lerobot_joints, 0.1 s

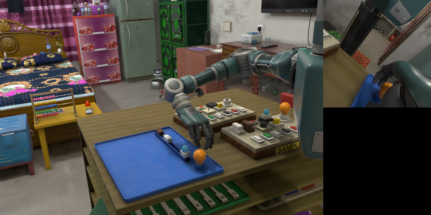R joints 81 58 -95 100 134 -88 -103, 373 -161 64, -20 17 -96, -73 63 26, 39, tips 15 19 125, 24 73 125, 6 73 125, -10 40 66, -22 39 60. Torso joints 599. Base. Camera 190 749 528, 32 -89 -33, -95 -32 -6
{"j1.pos": 80.5, "j2.pos": 58.4, "j3.pos": -94.9, "j4.pos": 100.1, "j5.pos": 134.3, "j6.pos": -87.7, "j7.pos": -103.3, "grip.pos": 40, "thumb_x.pos": 14.6, "thumb_y.pos": 19.4, "thumb_z.pos": 124.7, "index_x.pos": 23.6, "index_y.pos": 73.1, "index_z.pos": 125.3, "middle_x.pos": 6.3, "middle_y.pos": 73.4, "middle_z.pos": 125.0, "ring_x.pos": -9.7, "ring_y.pos": 40.2, "ring_z.pos": 65.8, "little_x.pos": -21.5, "little_y.pos": 39.0, "little_z.pos": 59.7, "t1.pos": 598.6, "forward.pos": 0.0, "left.pos": 0.0, "turn_left.pos": 0.0}

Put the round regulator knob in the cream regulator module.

{"j1.pos": 82.0, "j2.pos": 60.1, "j3.pos": -94.9, "j4.pos": 102.7, "j5.pos": 130.4, "j6.pos": -84.7, "j7.pos": -99.7, "grip.pos": 41, "thumb_x.pos": 14.8, "thumb_y.pos": 19.8, "thumb_z.pos": 124.7, "index_x.pos": 23.7, "index_y.pos": 73.3, "index_z.pos": 125.3, "middle_x.pos": 6.3, "middle_y.pos": 73.2, "middle_z.pos": 125.5, "ring_x.pos": -9.7, "ring_y.pos": 39.5, "ring_z.pos": 65.9, "little_x.pos": -21.2, "little_y.pos": 39.1, "little_z.pos": 59.5, "t1.pos": 598.6, "forward.pos": 0.1, "left.pos": -0.1, "turn_left.pos": 0.0}
